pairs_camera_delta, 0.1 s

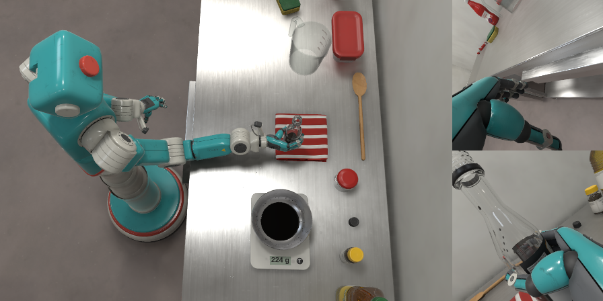R 201 -53 1197, 79 -58 18, 61 73 -31, 28, tips 10 10 81, 14 48 83, 3 47 82, -8 49 80, -18 54 72. L -220 -115 1311, 1 30 96, -73 65 -20, 63, tips 10 8 81, 14 -69 82, 3 -70 83, -8 -70 80, -19 -69 68. Camera 2162, -1 -30 -95

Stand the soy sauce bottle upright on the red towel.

R: position x=+7 y=-12 z=+32 rotation rx=+1.5 ry=-0.3 rz=-2.5 grip=-15 thumb thumb_x=+1 thumb_y=+21 thumb_z=-5 index index_x=+0 index_y=-10 index_z=-2 middle middle_x=+0 middle_y=-9 middle_z=-4 ring ring_x=+0 ring_y=-5 ring_z=-1 little little_x=+0 little_y=-2 little_z=+0 | L: position x=+0 y=+0 z=+0 rotation rx=+0.0 ry=+0.1 rz=+0.0
